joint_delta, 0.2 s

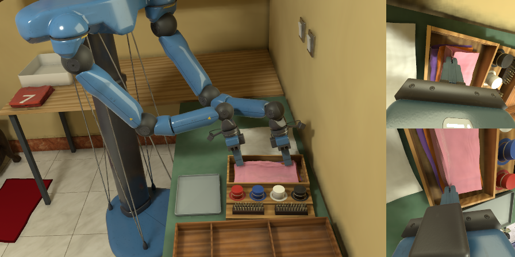R joints -43 29 74 -16 -90 1, 542 129 828, 35 -5 -93, 59 -76 27, 2. L joints 4 32 69 4 -81 -145, 695 246 829, 34 -5 -94, 59 -76 25, 2. Torso joints 639. Base. Camera 1306 -828 1798, -61 58 -54, 72 69 -9

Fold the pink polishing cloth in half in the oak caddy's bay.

R500501498501501501498 L501500499499502498498 B500500500
